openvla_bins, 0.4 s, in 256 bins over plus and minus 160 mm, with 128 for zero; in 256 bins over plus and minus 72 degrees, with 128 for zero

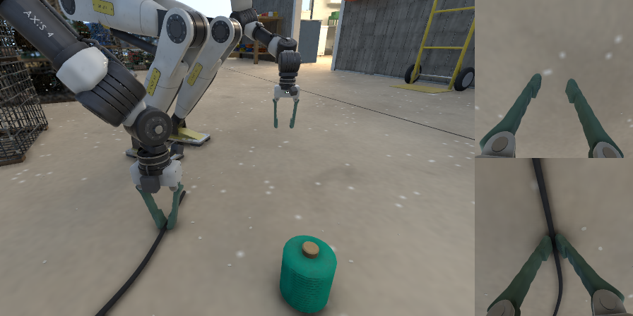R -174 156 565, 1 90 45, 99 4 -12, 8. L 202 -147 1001, 1 90 44, -100 -3 9, 50. Camera 402, -1 -90 -44

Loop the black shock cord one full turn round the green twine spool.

132 122 131 128 130 129 0 128 128 128 128 128 128 103
